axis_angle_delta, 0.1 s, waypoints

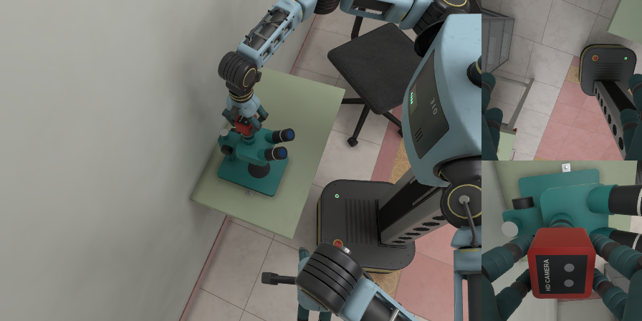R 530 -42 331, 0 0 -100, -92 39 0, 44, tips 19 -30 130, 19 30 131, -19 30 131, -19 -30 131. L 353 390 446, 0 0 -100, 0 -100 0, 112, tips 19 66 131, 19 -66 131, -19 -66 131, -19 66 131. Base. Camera 421 436 1124, 13 -41 -90, -99 -10 -10

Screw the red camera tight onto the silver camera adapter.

right position: -0.1 -0.1 -1.2; rotation: -0.17 -0.50 -0.85 0.1; gripper: 2.9; thumb: 0.0 1.4 -0.3; index: 0.0 -2.3 -0.7; middle: 0.0 -2.3 -0.7; ring: 0.0 2.4 -0.7
left position: 0.0 -0.1 0.0; rotation: 0.65 -0.75 -0.08 0.1
base: 0.0 0.0 0.0
